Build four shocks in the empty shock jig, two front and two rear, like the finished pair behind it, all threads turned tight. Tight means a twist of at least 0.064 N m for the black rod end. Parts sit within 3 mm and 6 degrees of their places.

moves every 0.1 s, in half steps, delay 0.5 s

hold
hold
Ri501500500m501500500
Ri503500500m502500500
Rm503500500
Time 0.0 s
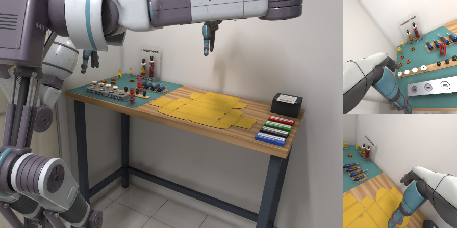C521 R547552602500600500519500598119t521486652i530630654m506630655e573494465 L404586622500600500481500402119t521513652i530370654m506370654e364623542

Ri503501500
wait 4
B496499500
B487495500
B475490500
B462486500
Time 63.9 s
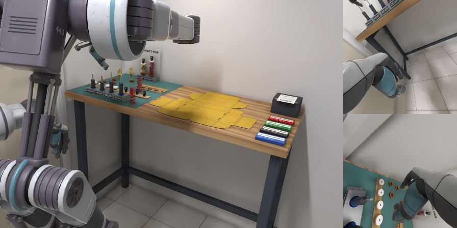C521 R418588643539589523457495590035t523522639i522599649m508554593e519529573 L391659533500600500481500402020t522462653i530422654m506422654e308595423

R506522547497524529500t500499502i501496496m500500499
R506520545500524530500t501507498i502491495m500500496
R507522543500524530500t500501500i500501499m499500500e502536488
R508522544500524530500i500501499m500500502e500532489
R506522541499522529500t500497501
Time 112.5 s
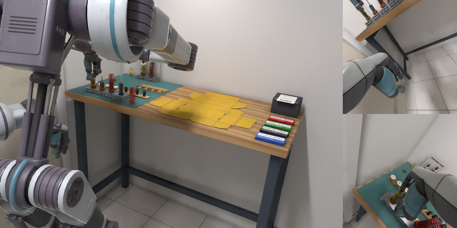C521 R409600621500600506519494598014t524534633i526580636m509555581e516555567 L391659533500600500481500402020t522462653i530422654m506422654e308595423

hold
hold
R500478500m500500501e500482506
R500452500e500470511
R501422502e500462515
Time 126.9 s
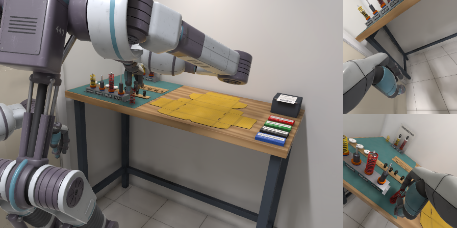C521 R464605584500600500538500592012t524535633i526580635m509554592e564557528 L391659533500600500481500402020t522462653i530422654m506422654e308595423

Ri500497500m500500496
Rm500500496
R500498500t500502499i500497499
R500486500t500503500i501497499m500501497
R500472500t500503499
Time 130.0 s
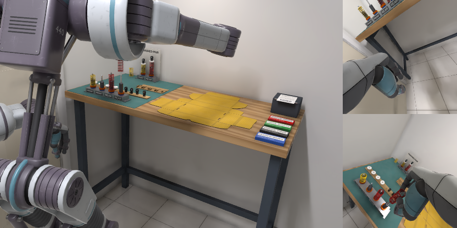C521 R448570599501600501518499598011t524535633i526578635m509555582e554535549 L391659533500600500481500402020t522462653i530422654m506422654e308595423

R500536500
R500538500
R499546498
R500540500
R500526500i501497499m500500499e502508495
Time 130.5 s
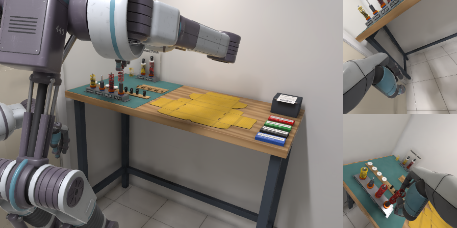C521 R448582599501600503518497598011t524535633i526578635m509555582e555541547 L391659533500600500481500402020t522462653i530422654m506422654e308594423

Rt500501500i500499500m500500499
Rt500499500i500501500m500500501
R500500500m500500501
Rt500499500
Rt500499500i500501500
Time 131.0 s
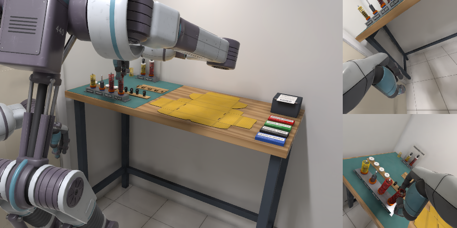C521 R448593599501600502518497598011t524535633i526578635m509555582e555547545 L391659533500600500481500402020t522462653i530422654m506422654e308595423

Rt500496500i499503499
Rt500494501i499505500
Rt500497500i499505500m500500502
Rt500500499m500499506
Rt500502499m500500507
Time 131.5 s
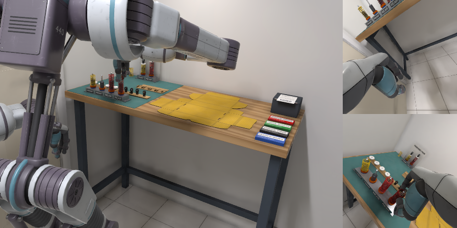C521 R448594599501600503518497598013t524534633i526579635m509555582e555547544 L391659533500600500481500402020t522462653i530422654m506422654e308595423

Rm500500507
Rm500500505
Rm500500504
hold
R500496500
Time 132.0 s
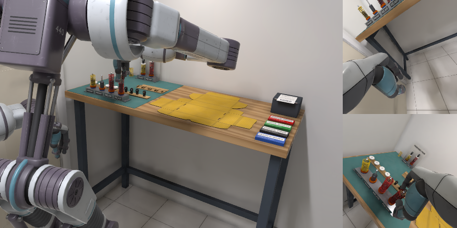C521 R448594599501600503518497598020t524530633i525585635m509554584e555547544 L391659533500600500481500402020t522462653i530422654m506422654e308595423

R500478500
R499458503
R488446513
R474446532t500498501i500502500e474470537
R456464555t500497501i500503500e455476549
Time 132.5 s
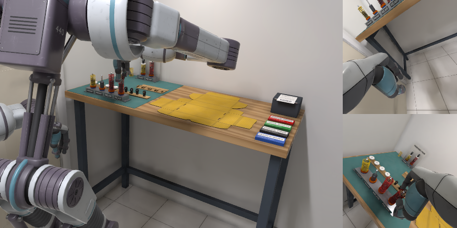C521 R448594599501600503518497598018t524531633i525585635m509554592e555547544 L391659533500600500481500402020t522462653i530422654m506422654e308595423

R444486573t500497500e440490555
R438500582e431498554
R438502582500500500500e432500550
R436500581e430496546
R436502581501500502500e430498544
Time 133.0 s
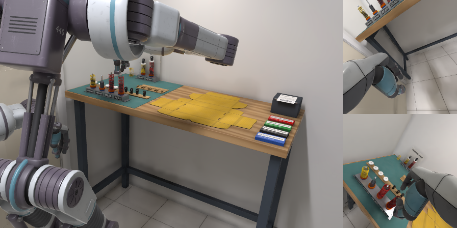C521 R446584602501600503518497598019t524531633i525586635m509554593e552543549 L391659533500600500481500402020t522462653i530422654m506422654e308595423

R437500582e429496542
R437502582500500500500e427496539
R438502582e424494536
R438506580501500502500e426496531
R445528570e432508524
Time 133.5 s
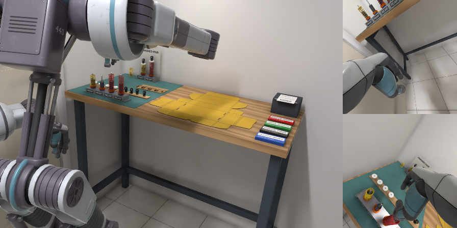C521 R430582622501600501518498598023t524528633i525588635m509554593e535541563 L391659533500600500481500402020t522462653i530422654m506422654e308594423

R455550560e443520515
R475570534e467532503
R490572513501500502500e487536495
R501558502
R502536499
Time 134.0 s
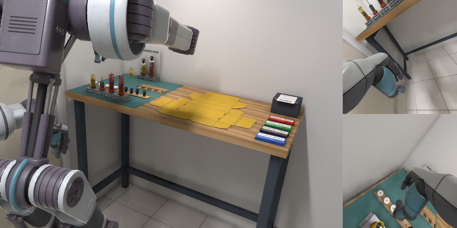C521 R414583643501600499518500598023t524528633i525588635m509554593e514539573 L391659533500600500481500402020t522462653i530422654m506422654e308595423

hold
R499506498
R500500500
hold
hold
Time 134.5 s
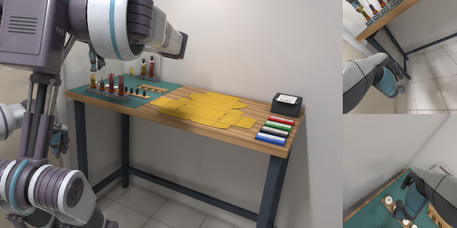C521 R407598652500600499519501598023t524528633i525588635m509554593e506546574 L391659533500600500481500402020t522462653i530422654m506422654e308595423

R492528501
R484554502
R481566501e481528495
R488554503502500499500e485520495
R494542500e491518495
R497532499e496516495
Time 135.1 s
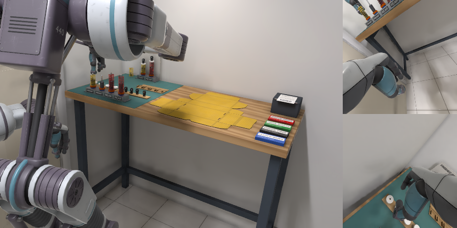C521 R407600652500600500519500598023t524528633i525588635m509554593e506547574 L391659533500600500481500402020t522462653i530422654m506422654e308595423

R500516500
hold
hold
Rt500502500i500498500
Rt500505500i500495500
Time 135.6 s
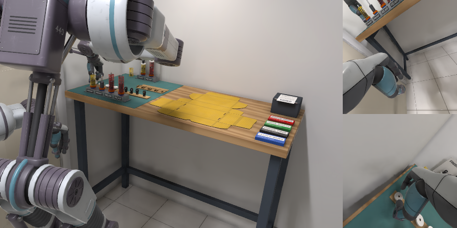C521 R404614652500600500519500598023t524528633i525588635m509554593e502553573 L391659533500600500481500402020t522462653i530422654m506422654e308594423

hold
Ri501495500
Rt500497500i501495500
R500500500t500497500i501495500
Ri500495500
Ri500495500
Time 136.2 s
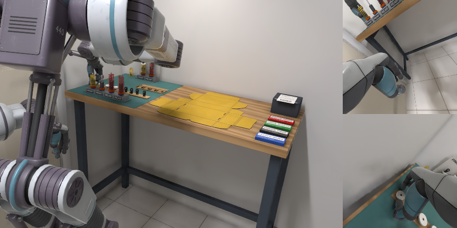C521 R404616652500600500519500598021t524530633i525586635m509554593e501554572 L391659533500600500481500402020t522462653i530422654m506422654e308595423

Ri500495500
Rt500502500i500499499
Rt500504499i500498498m500500496
hold
Rt500504499i501496499
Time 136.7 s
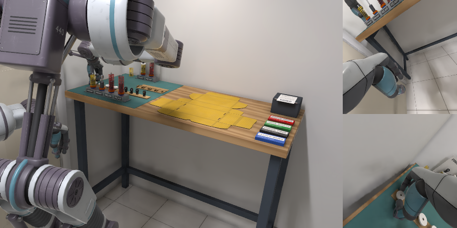C521 R404616652500600500519500598017t524529633i526579635m509554593e502554572 L391659533500600500481500402020t522462653i530422654m506422654e308595423

Rm500500496
Rm500500496
Rt500501499m500500496
Rm500500496
R500498500
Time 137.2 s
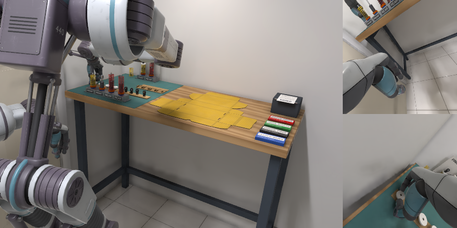C521 R404616652500600500519500598014t524532633i526578635m509554589e501554572 L391659533500600500481500402020t522462653i530422654m506422654e308595423

R500492500m500500497
R500482500
R500468500
R500452500
R501430497e508464510
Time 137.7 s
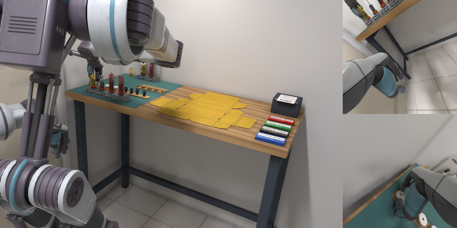C521 R404616652500600500519500598014t524532633i527578636m509555584e502554572 L391659533500600500481500402020t522462653i530422654m506422654e308595423

R502416490e513454512
R506420463e526462505
R513440432e535480496
R516454413e541490490
R516464407e540496488
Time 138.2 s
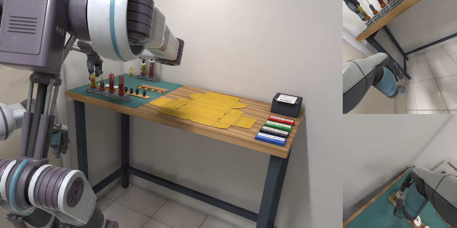C521 R404607652500600500518500598014t524532633i527578636m509554581e502552573 L391659533500600500481500402020t522462653i530422654m506422654e308595423

R516472413e535498490
R514478425e528498490
R508484447e517498495
R506490467e509496496
R502500484
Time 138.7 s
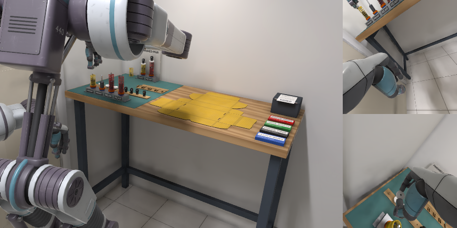C521 R407590637500600501518499598014t524532633i527578636m509554581e510544573 L391659533500600500481500402020t522462653i530422654m506422654e308594423

hold
hold
hold
hold
R499508498
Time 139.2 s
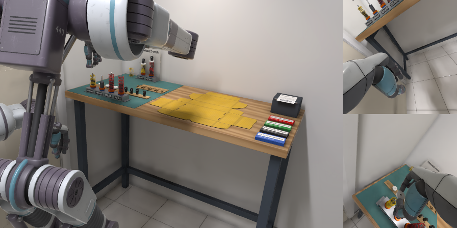C521 R409585622500600501518499598014t524532633i527578636m509554581e516544571 L391659533500600500481500402020t522462653i530422654m506422654e308594423

R498518496
R498522494
R500520494
R500518496501498502500
R500516500
R501514502
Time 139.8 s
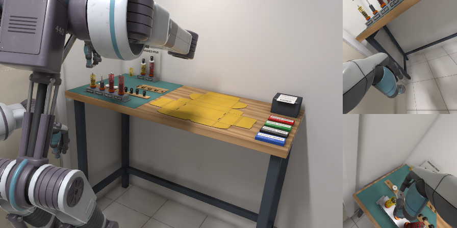C521 R409586622500600500518500598014t524532633i527578636m509554581e516544571 L391659533500600500481500402020t522462653i530422654m506422654e308594423

R500514500
R500514500
R500512500
R500514500
R500520500i500497499m500501499
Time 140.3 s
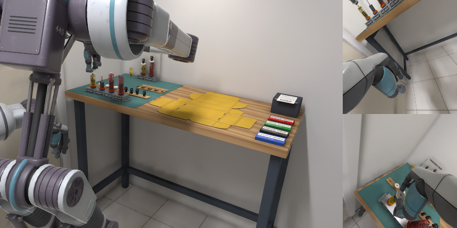C521 R409591621500600500518500598014t524532633i527578636m509554581e517547570 L391659533500600500481500402020t522462653i530422654m506422654e308594423

R500518500t500501500i500499500m500501500e500502500
Rt500499500i500501500m500499500
Rm500499501
Rt500498500i500501500
hold
